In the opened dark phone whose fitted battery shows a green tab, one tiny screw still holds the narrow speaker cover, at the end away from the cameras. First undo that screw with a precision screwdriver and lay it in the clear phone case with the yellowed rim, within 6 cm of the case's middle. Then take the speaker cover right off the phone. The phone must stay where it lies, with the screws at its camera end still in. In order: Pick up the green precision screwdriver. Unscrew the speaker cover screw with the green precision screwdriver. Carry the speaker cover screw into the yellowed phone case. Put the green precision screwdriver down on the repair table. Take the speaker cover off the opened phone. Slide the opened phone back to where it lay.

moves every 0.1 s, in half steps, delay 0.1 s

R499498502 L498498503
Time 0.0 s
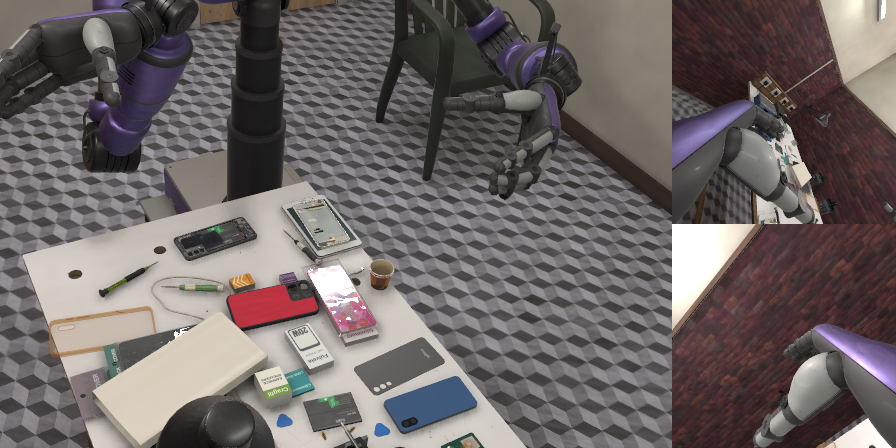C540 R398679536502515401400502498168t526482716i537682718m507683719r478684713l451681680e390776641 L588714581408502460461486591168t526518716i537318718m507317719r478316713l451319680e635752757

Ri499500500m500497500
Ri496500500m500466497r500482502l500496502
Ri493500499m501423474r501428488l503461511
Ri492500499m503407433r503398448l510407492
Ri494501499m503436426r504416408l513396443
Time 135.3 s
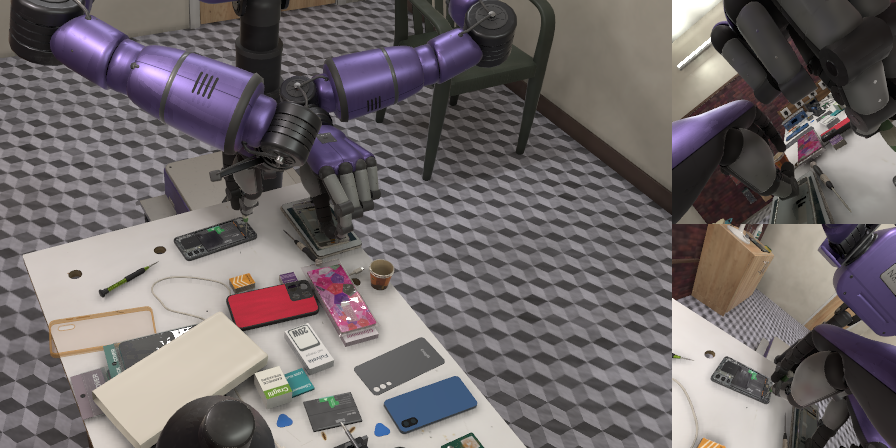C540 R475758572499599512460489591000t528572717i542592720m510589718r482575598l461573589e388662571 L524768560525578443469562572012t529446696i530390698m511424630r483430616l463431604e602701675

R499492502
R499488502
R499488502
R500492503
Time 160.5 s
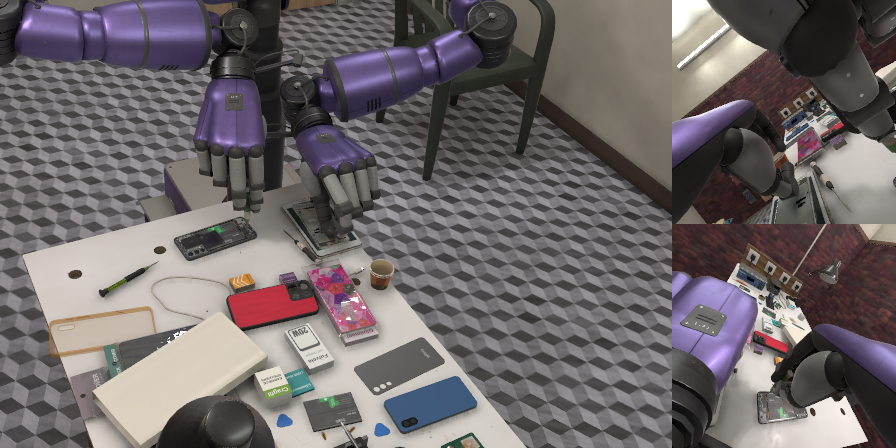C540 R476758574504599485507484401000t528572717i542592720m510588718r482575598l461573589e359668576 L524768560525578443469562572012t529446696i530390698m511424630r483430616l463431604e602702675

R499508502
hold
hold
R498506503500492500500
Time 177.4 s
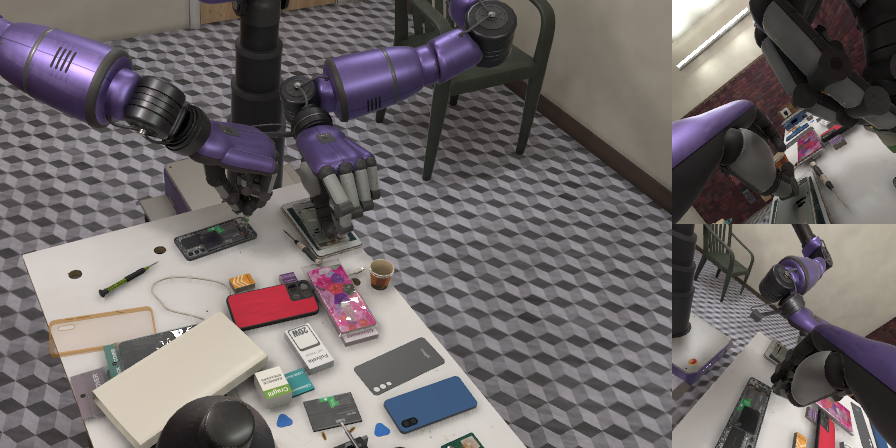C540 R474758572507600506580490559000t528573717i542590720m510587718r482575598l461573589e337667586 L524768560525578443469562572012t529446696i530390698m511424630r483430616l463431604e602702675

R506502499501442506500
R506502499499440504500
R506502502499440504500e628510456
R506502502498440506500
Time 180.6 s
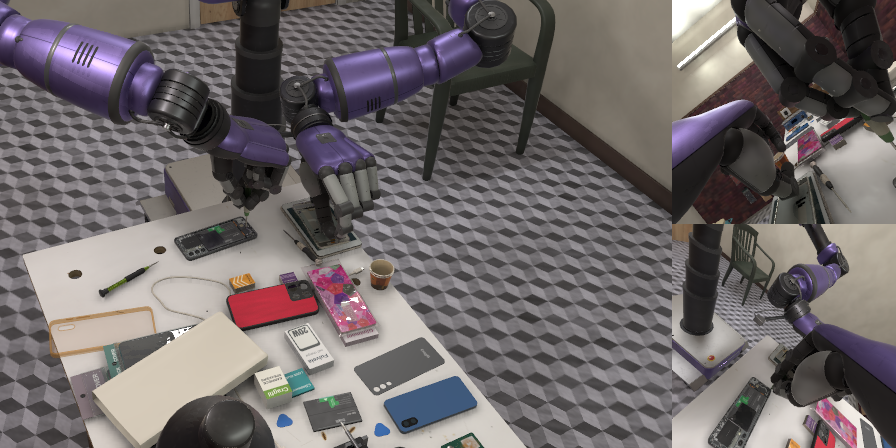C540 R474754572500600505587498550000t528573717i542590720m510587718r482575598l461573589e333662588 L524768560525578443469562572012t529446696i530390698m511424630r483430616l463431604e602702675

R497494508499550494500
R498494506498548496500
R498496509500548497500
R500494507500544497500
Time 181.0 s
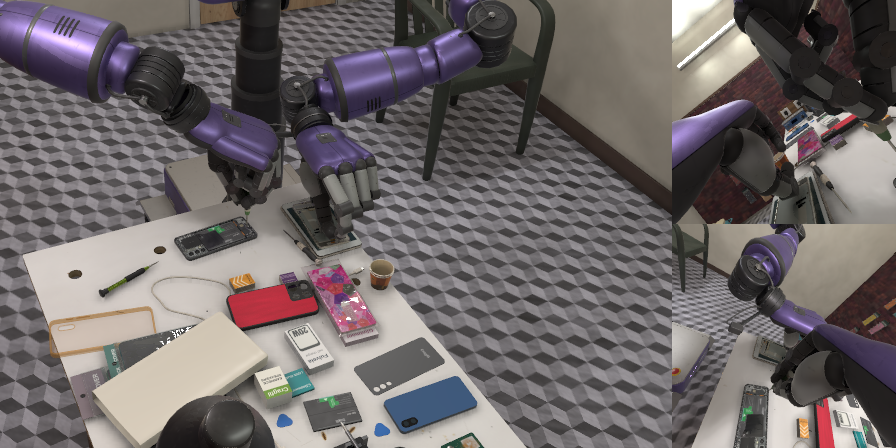C540 R474754573503600504599497510000t528573717i542590720m510587718r482575598l461573589e323660594 L524768560525578443469562572012t529446696i530390698m511424630r483430616l463431604e602702675

R500496507497540498500
R500498507498540499500
R501498508498540499500
R501496508500540500500e512522491
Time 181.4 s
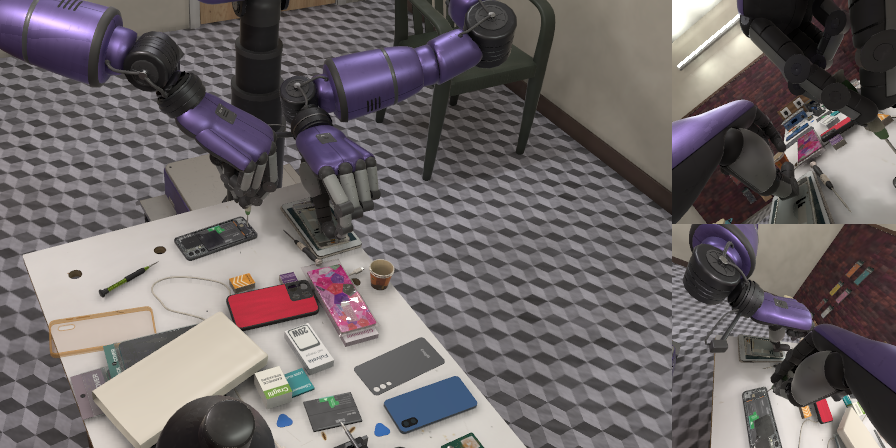C540 R474753573504600503598496481000t528573717i542590720m510587718r482575598l461573589e319659597 L524768560525578443469562572012t529446696i530390698m511424630r483430616l463431604e602702675

R501498508499542502500e515536486
R501500506499544502500e524538481
R504498505499544502500
R504498505499546502500
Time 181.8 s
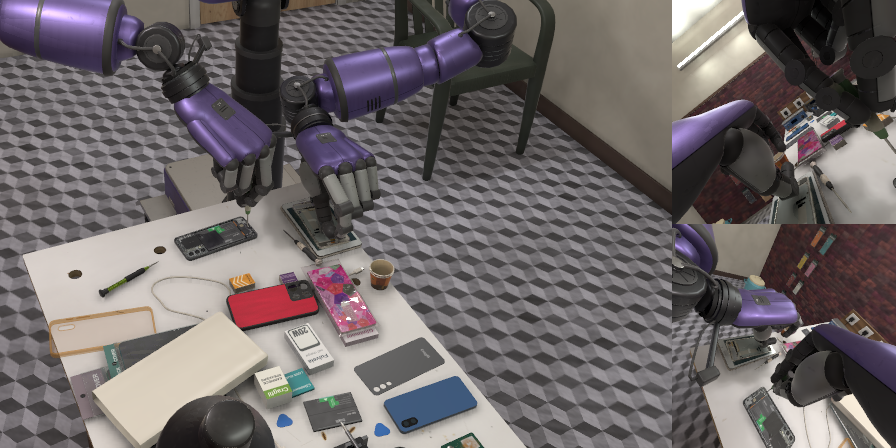C540 R475753574505600502583497445000t528574717i542590720m510587718r482575598l461573589e320666596 L524768560525578443469562572012t529446696i530390698m511424630r483430616l463431604e602702675

R504498505500552503500
R504500505499558504500
R505498504499560504500e603508439
R505500504501562506500
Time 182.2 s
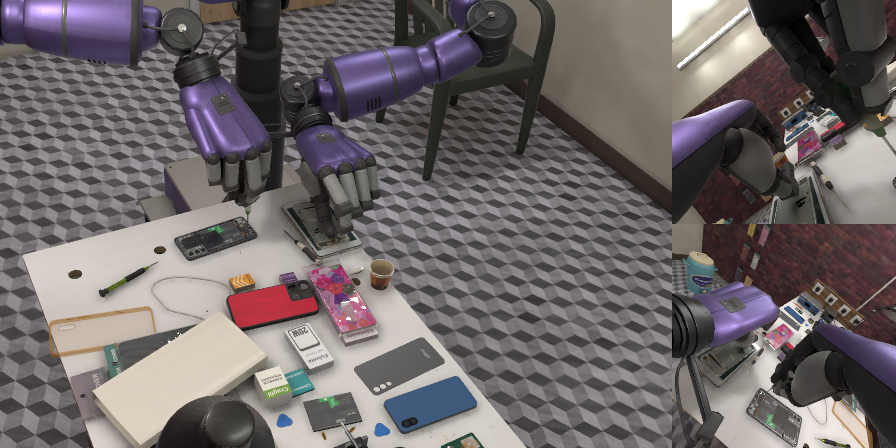C540 R475753574507600500557496418000t528574717i542590720m510587718r482575598l461573589e327668591 L524768560525578443469562572012t529446696i530390698m511424630r483430616l463431604e602702675

R505498504502562507500e627508437
R504500505501550508500
R505500504500534507500
R503500502500516507500
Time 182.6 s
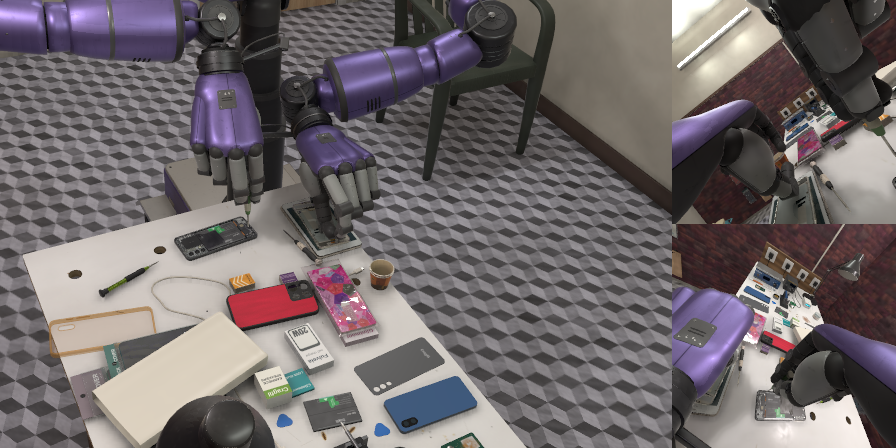C540 R476753574507600499512498401000t528573717i542590720m510587718r482575598l461573589e349670580 L524768560525578443468562572012t529446696i530390698m511424630r483430616l463431604e602702675

hold
R500498503501500506500
hold
hold
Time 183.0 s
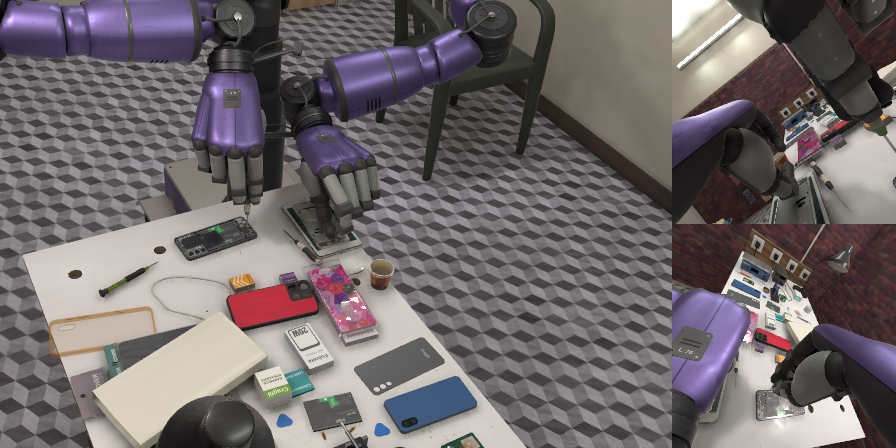C540 R476753574504600498507498400000t528573717i542590720m510587718r482575598l461573589e353670579 L524768560525578443469562572012t529446696i530390698m511424630r483430616l463431604e602702675

R498506503
R499514504e505506496
R499520504
R500516503
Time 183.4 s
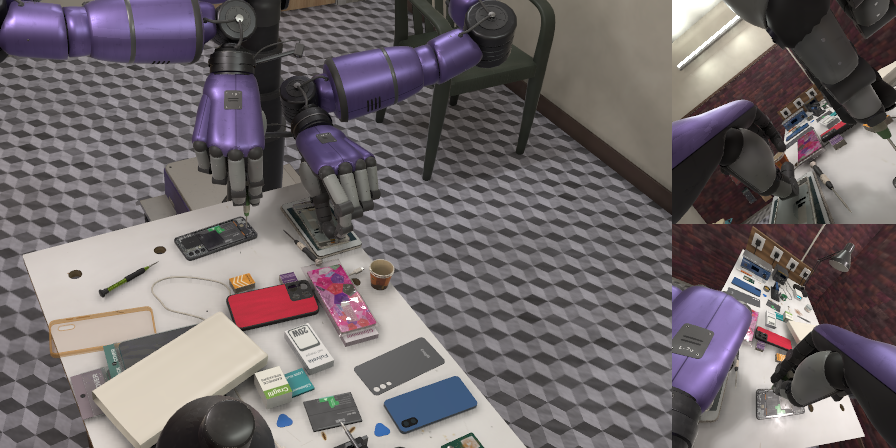C540 R476755574503600499507498400000t528573717i542590720m510587718r482575598l461573589e353671578 L524768560525578443469562572012t529446696i530390698m511424630r483430616l463431604e602702675

R499512504
R499508504
R499504502
R499502502
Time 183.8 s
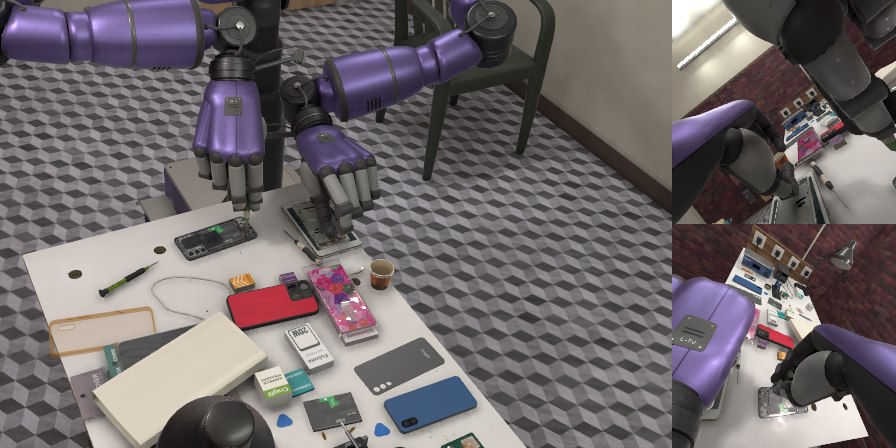C540 R476758575503600499507498400000t528573717i542590720m510587718r482575598l461573589e354672578 L524768560525578443469562572012t529446696i530390698m511424630r483430616l463431604e602702675

R499502502
R499504502
hold
hold
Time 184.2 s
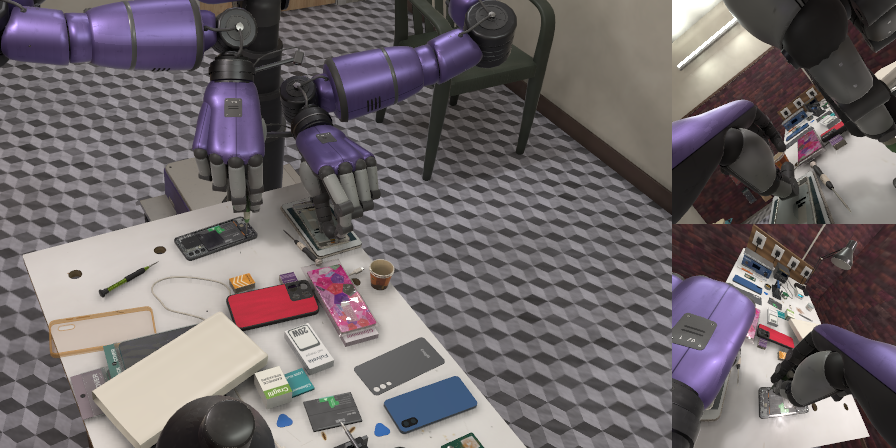C540 R476758574503600498507498400000t528574717i542590720m510587718r482575598l461573589e353672579 L524768560525578443469562572012t529446696i530390698m511424630r483430616l463431604e602702675

hold
R499496504
R499490504
R500490503
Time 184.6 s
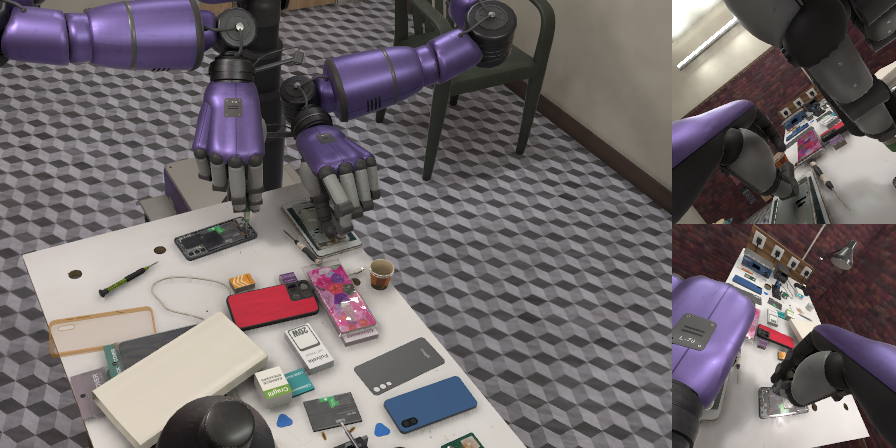C540 R476758574503600498507498400000t528573717i542590720m510587718r482575598l461573589e354672578 L524768560525578443469562572012t529446696i530390698m511424630r483430616l463431604e602702675

R502492501
R502500501
R499506502
R498508503
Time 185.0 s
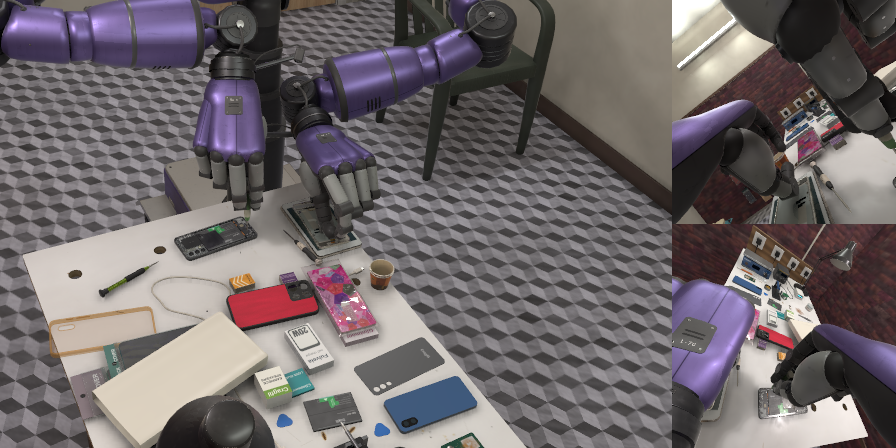C540 R476757574503600499507498400000t528573717i542590720m510587718r482575598l461573589e354672578 L524768560525578443469562572012t529446696i530390698m511424630r483430616l463431604e602702675

R499506502
hold
hold
hold
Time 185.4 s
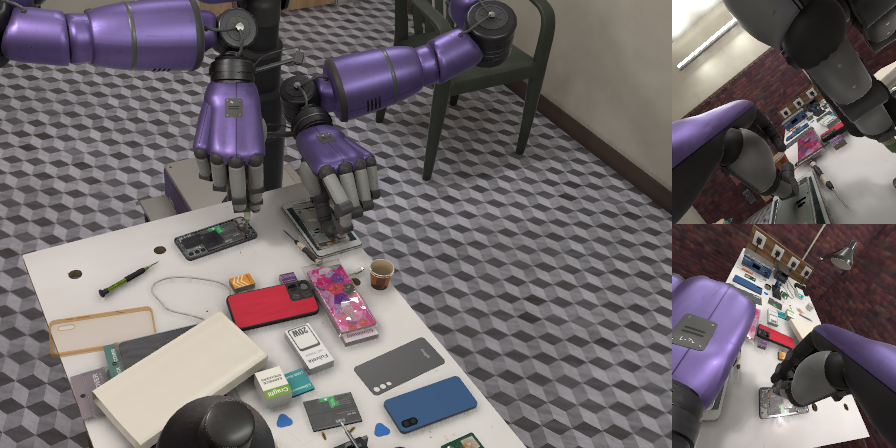C540 R476758574503600498507498400000t528573717i542590720m510587718r482575598l461573589e354673578 L524768560525578443469562572012t529446696i530390698m511424630r483430616l463431604e602702675

R499502504500490500500
R498502503500480500500
R496502502501472498500e458492516
R496502502501464498500
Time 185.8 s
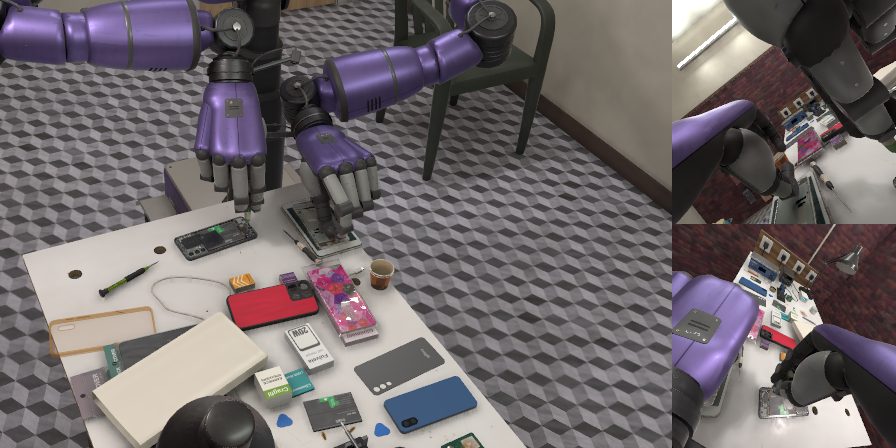C540 R476758574503600499517498401000t528574717i542590720m510587718r482575598l461573589e348671580 L524768560525578443469562572012t529446696i530390698m511424630r483430616l463431604e602702675

R496502502500452497500
R494502501501444496500
R492502501501440496500e418490543
R492504501502440494500
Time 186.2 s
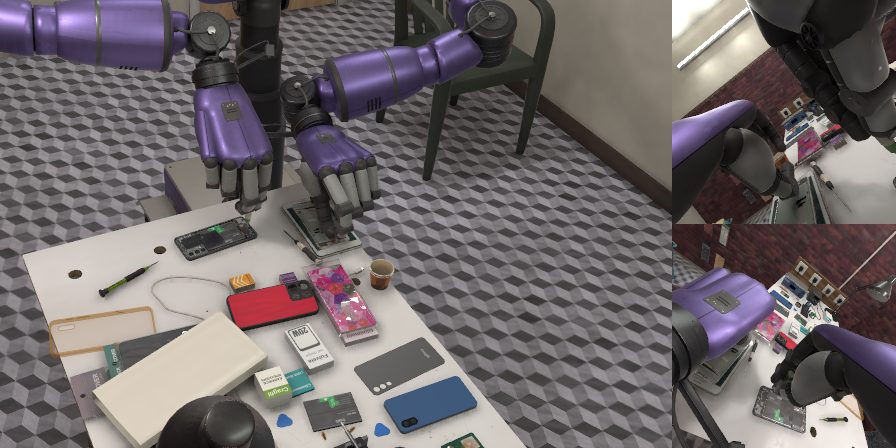C540 R476758574501600500553499415000t528574717i542589720m510587718r482575598l461573589e332668588 L524768560525578443469562572012t529446696i530390698m511424630r483430616l463431604e602702675

R494504501502444494500
R494504498502448494500
R494504498502450494500
R496504499502454494500e487488508
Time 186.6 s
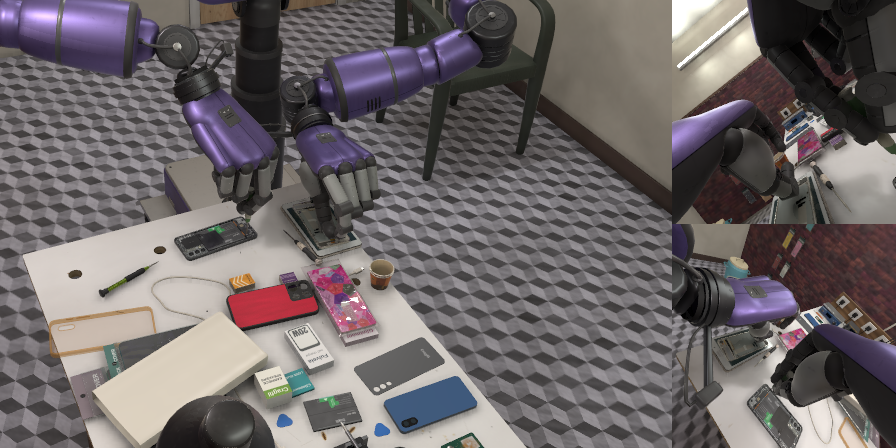C540 R475758574501600502585500447000t528574717i542589720m510587717r482575598l461573589e322666595 L524768560525578443469562572012t529446696i530390698m511424630r483430616l463431604e602702675

R496504499502458494500
R496504499501458496500
R497504498501458496500e521496486
R497504498502458497500
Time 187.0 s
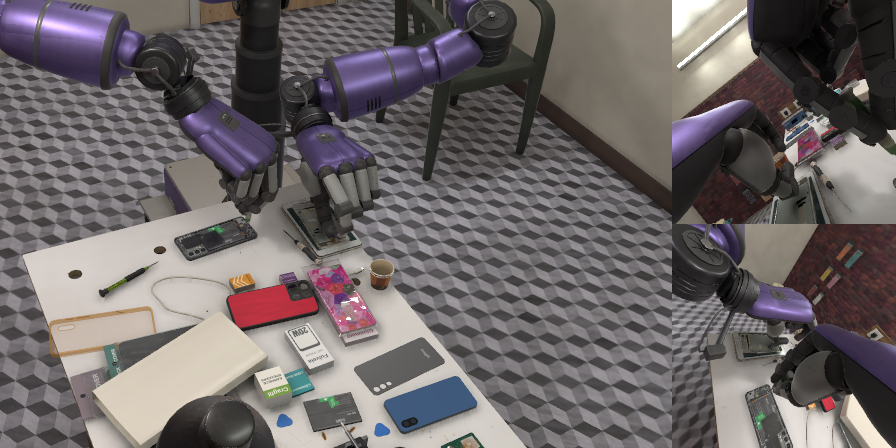C540 R475758574502600502598499480000t528573717i542590720m510587717r482575598l461573589e321663595 L524768560525578443469562572012t529446696i530390698m511424630r483430616l463431604e602702675

R498502499501458498500
R500504500501458498500e546500469
R500504500502456501500
R501502498502450501500
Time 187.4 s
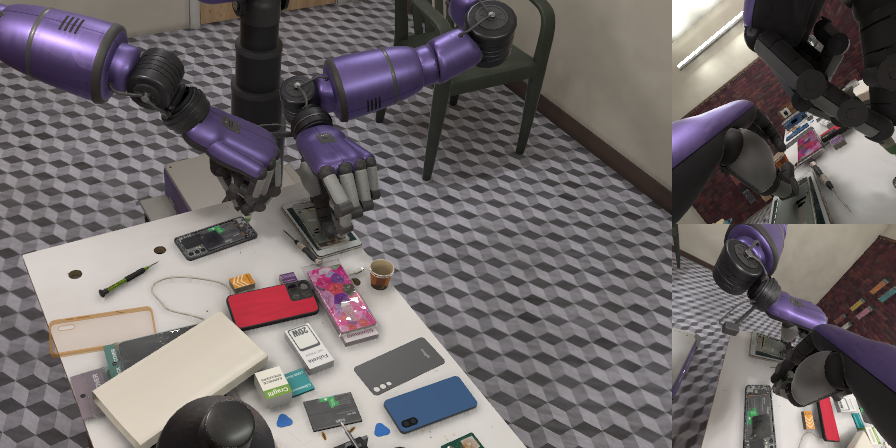C540 R475758573502600503599497510000t528573717i542590720m510587717r482575598l461573589e324662593 L524768560525578443469562572012t529446696i530390698m511424630r483430616l463431604e602702675

R502504501502446501500
R500504500502444501500
R502502501502442501500e597516450
R504504501502440504500
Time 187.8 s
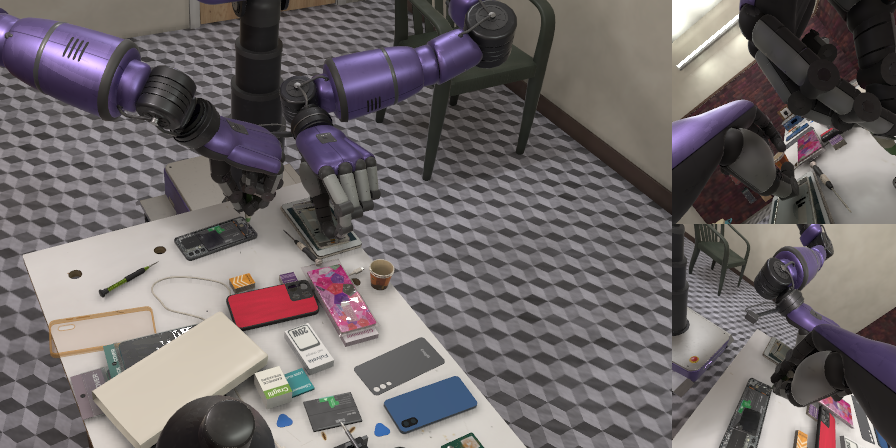C540 R475758572502600503587497549000t528573717i542590720m510587717r482575598l461573589e334665587 L524768560525578443469562572012t529446696i530390698m511424630r483430616l463431604e602702675

R504504501502440504500
R503504502500442503500e613514455
R502502501499442504500
R503502502498440506500
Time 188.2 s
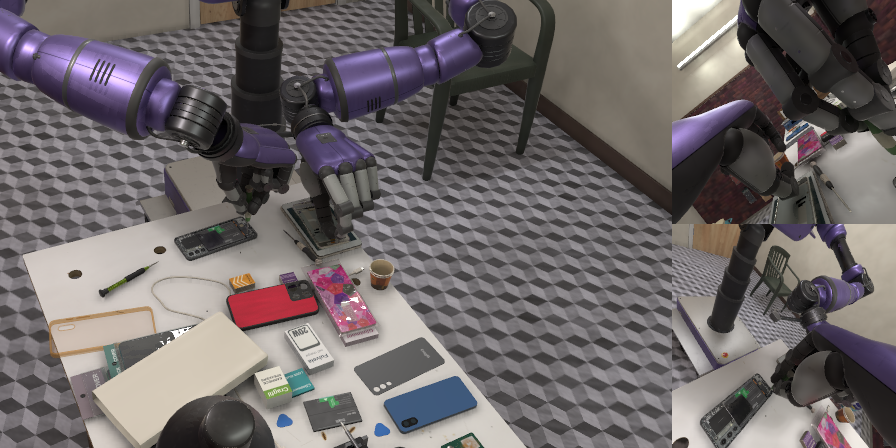C540 R475758572501600504556496583000t528573717i542590720m510587717r482575598l461573589e350667579 L524768560525578443469562572012t529446696i530390698m511424630r483430616l463431604e602702675

R505504504498440506500e616506469
R503504502498440506500
R503502502499440504500
R505504504499440504500e610504482
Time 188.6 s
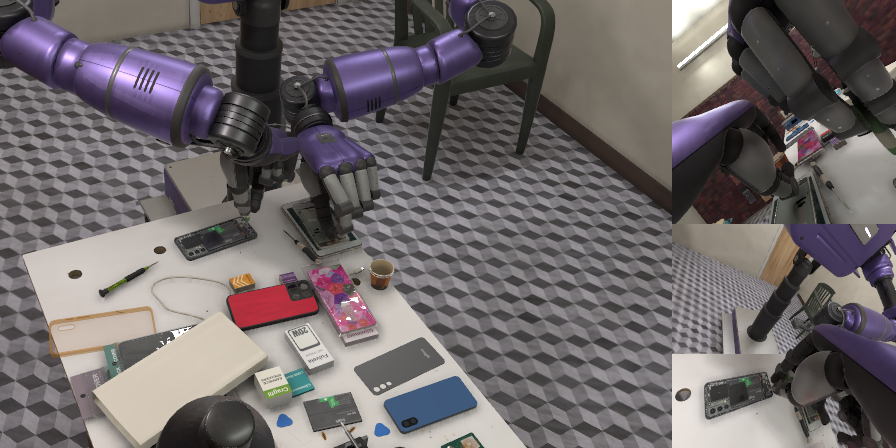C540 R476758572499600503507497600000t528574717i542590720m510587718r482575598l461573589e372668573 L524768560525578443469562572012t529446696i530390698m511424630r483430616l463431604e602702675

R504504505496446505500
R502502504496454505500
R501504506499464504500
R500504503499474504500e564504495
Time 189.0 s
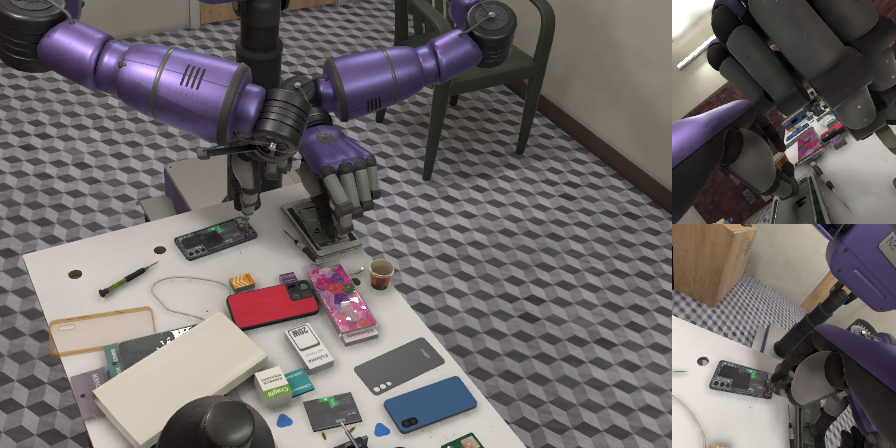C540 R476758572498600502468498595000t528574717i542590720m510587718r482575598l461573589e385667572 L524768560525578443469562572012t529446696i530390698m511424630r483430616l463431604e602702675

R500504503498484503500
hold
R498500503
R498496503
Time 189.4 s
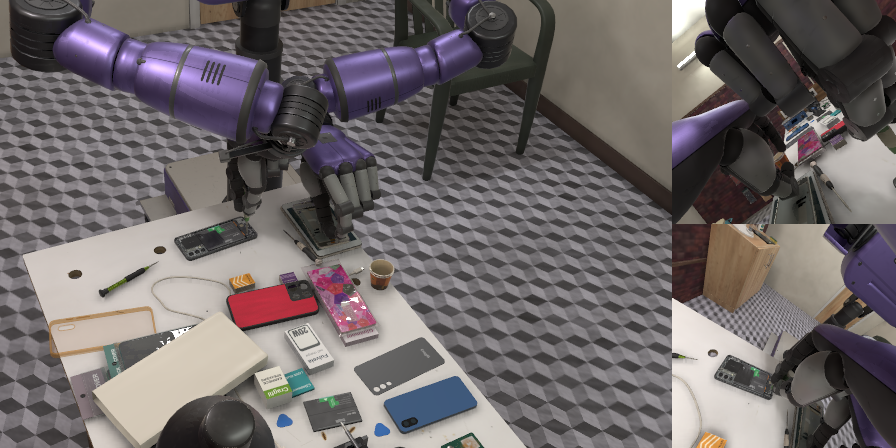C540 R477758572497600501459498591000t528574717i542590720m510587718r482575598l461573589e387665571 L524768560525578443468562572012t529446696i530390698m511424630r483430616l463431604e602702675

R499492502
R499488502
R499488502
R499492502
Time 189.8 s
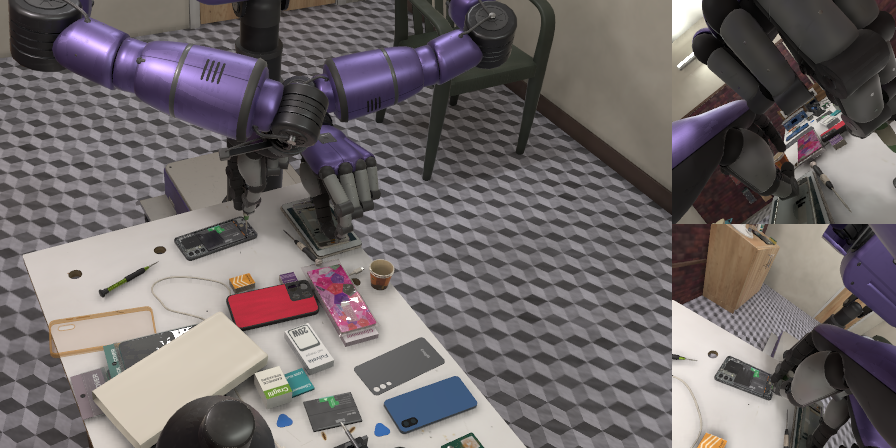C540 R477757572497600501459498591000t528574717i542590720m510587718r482575598l461573589e387665571 L524768560525578443469562572012t529446696i530390698m511424630r483430616l463431604e602702675

R499496502500508500500
R499496502500522500500
R496496502500540500500e480510503
R496496502500556500500
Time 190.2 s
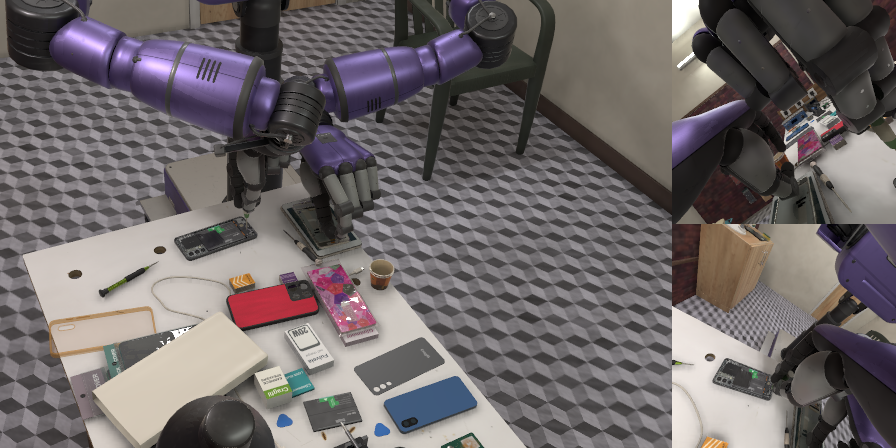C540 R477756572496600501467498594000t528574717i542590720m510587718r482575598l461573589e385665571 L524768560525578443468562572012t529446696i530390698m511424630r483430616l463431604e602702675

R496494502500574497500
R495494504500590497500
R492492501501598496500
R492490504500600493500e373510537
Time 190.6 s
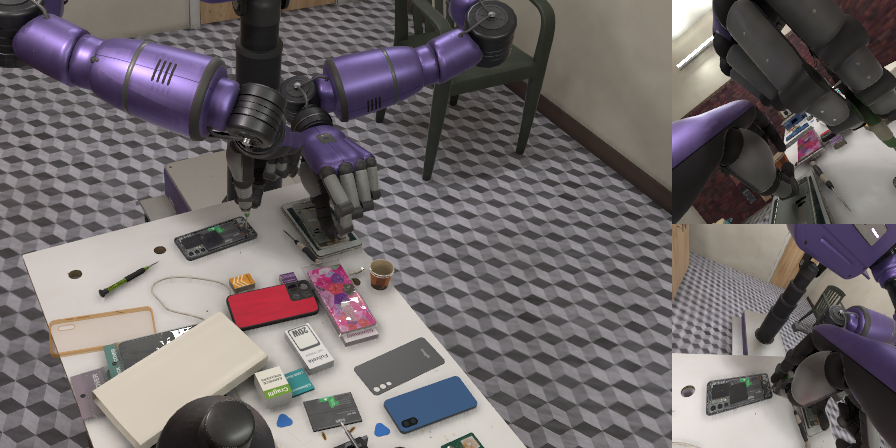C540 R476755572494600501521500598000t528574717i542590720m510587718r482575598l461573589e368666574 L524768560525578443468562572012t529446696i530390698m511424630r483430616l463431604e602701675

R495490504500594493500e386502540
R495490504500584493500e403500540
R496492505500576493500e420500537
R496492505499566492500e435500534
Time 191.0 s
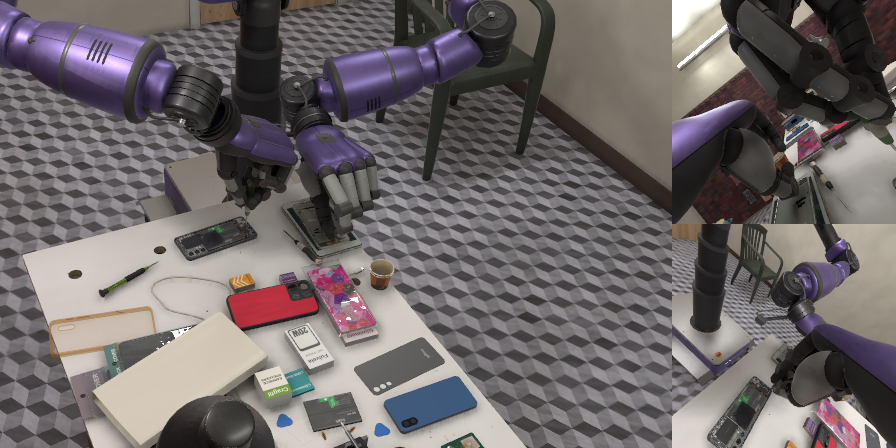C540 R475754573495600503585503553000t528574717i542590720m510587718r482575598l461573589e337663585 L524768560525578443468562572012t529446696i530390698m511424630r483430616l463431604e602701675

R496494505499558494500e454498525
R499494504499554494500
R499496504498550496500
R498496506498548496500
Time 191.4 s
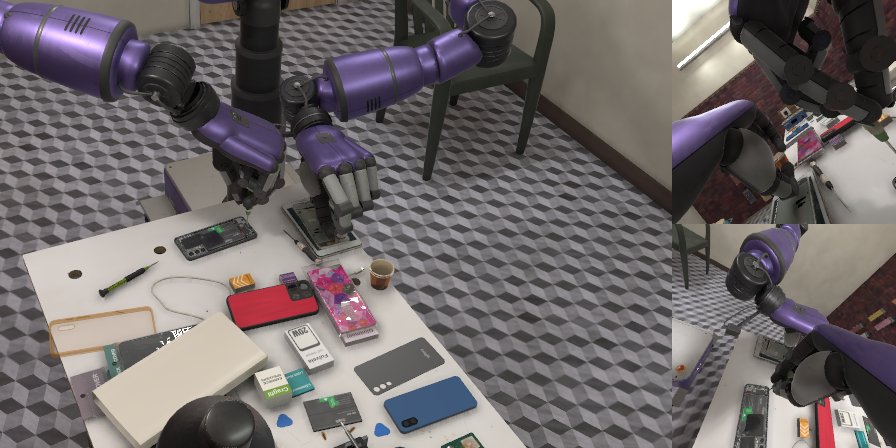C540 R475754573498600505600502510000t528574717i542590720m510587718r482575598l461573589e326661592 L524768560525578443468562572012t529446696i530390698m511424630r483430616l463431604e602702675

R498496506500546497500
R498496506498544499500
R501496506498544499500e505516496
R501498506500546500500e512534491
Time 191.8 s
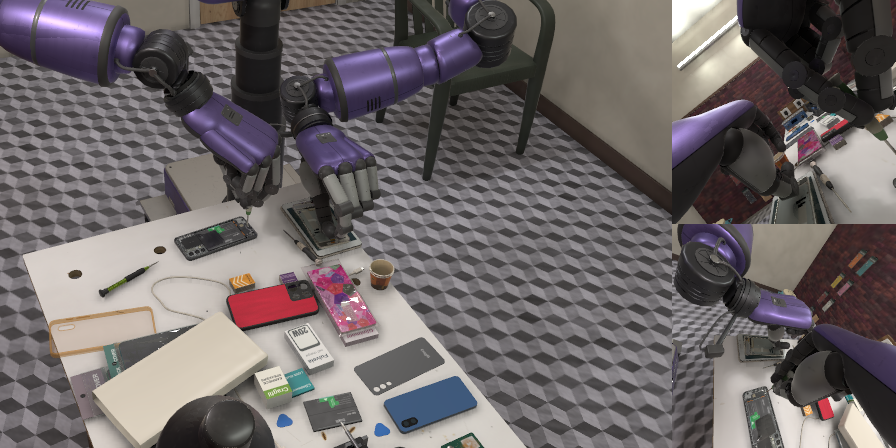C540 R475753573500600505597501477000t528574717i542590720m510587718r482575598l461573589e322661595 L524768560525578443469562572012t529446696i530390698m511424630r483430616l463431604e602702675

R499500504499546502500e521544486
R499500504499548502500e533540480
R502498504499550502500
R502498504500554503500
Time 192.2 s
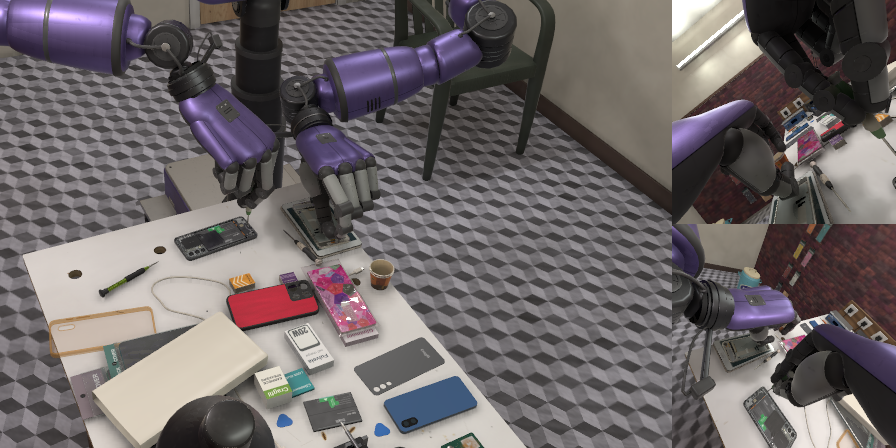C540 R475753573503600505579501438000t528574717i542590720m510587718r482575598l461573589e323669594 L524768560525578443469562572012t529446696i530390698m511424630r483430616l463431604e602702675

R502498504499558504500
R502500504501560506500
R502500504501560506500
R502500504501560506500e612510446
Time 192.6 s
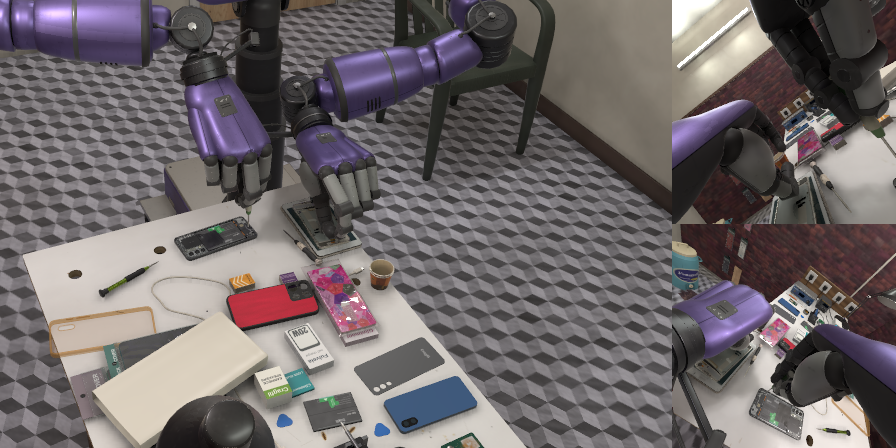C540 R476753573506600504548501412000t528574717i542590720m510587718r482575598l461573589e331671589 L524768560525578443469562572012t529446696i530390698m511424630r483430616l463431604e602702675

R502502504501552508500
R503500502501536508500
R502500504501518508500
hold
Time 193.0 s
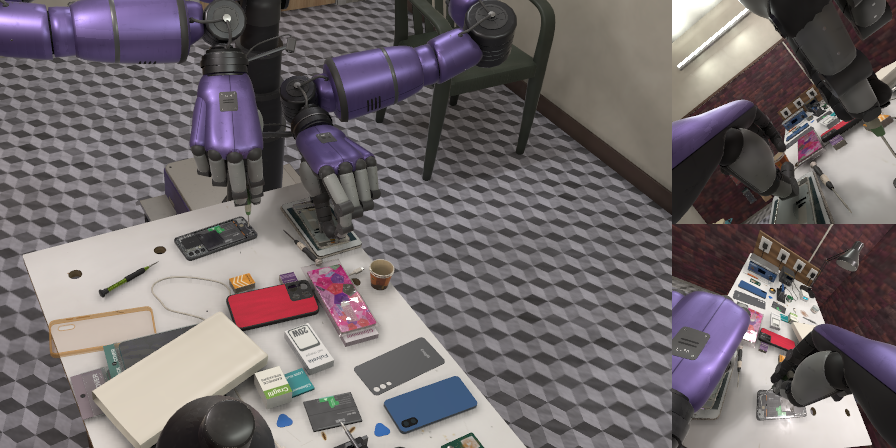C540 R476753574506600503508503400000t528574717i542590720m510587718r482575598l461573589e349673580 L524768560525578443468562572012t529446696i530390698m511424630r483430616l463431604e602702675

hold
hold
R499508502
R499516502500500500500
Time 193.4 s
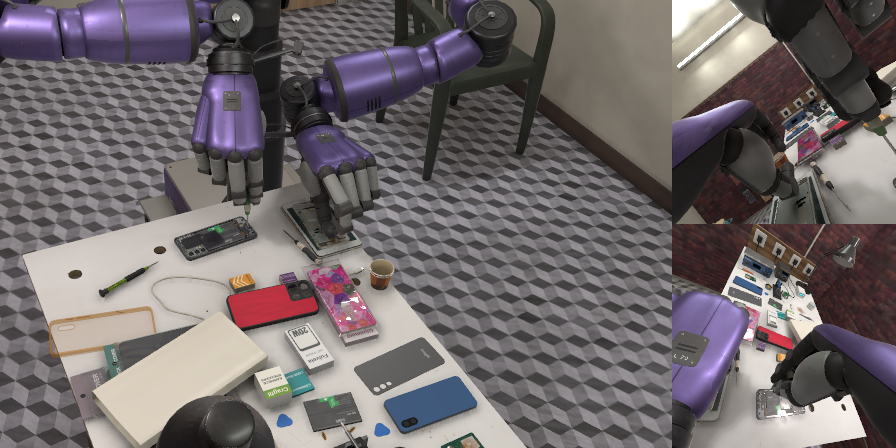C540 R476753573504600503507503400000t528574717i542590720m510587718r482575598l461573589e351673580 L524768560525578443469562572012t529446696i530390698m511424630r483430616l463431604e602702675

R499520502
R499518502
R499512504
R499506504
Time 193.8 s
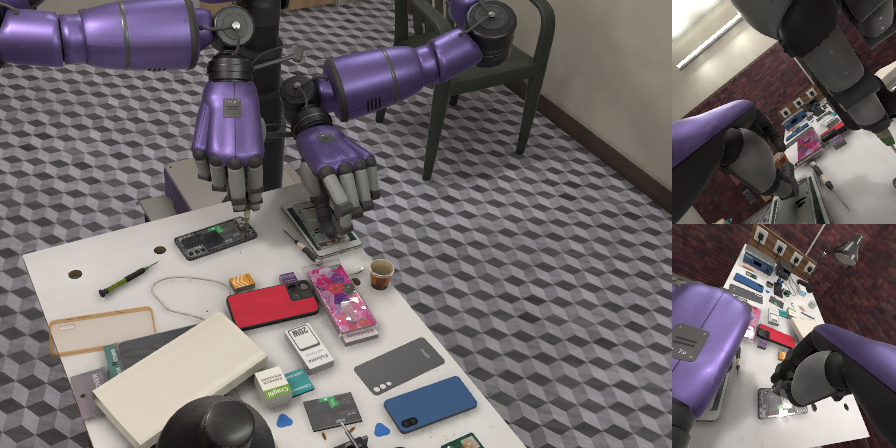C540 R476757573504600503507503400000t528574717i542590720m510587718r482575598l461573589e351675580 L524768560525578443469562572012t529446696i530390698m511424630r483430616l463431604e602702675

R499504502
R499504502
R499504502
R500506503
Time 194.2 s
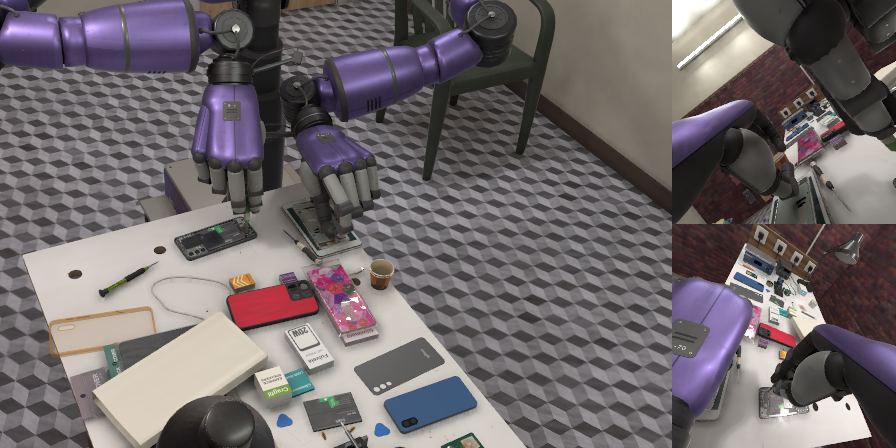C540 R476758573504600503507503400000t528574717i542590720m510587718r482575598l461573589e351676580 L524768560525578443469562572012t529446696i530390698m511424630r483430616l463431604e602702675

hold
hold
hold
R498506503500492500500e497498500
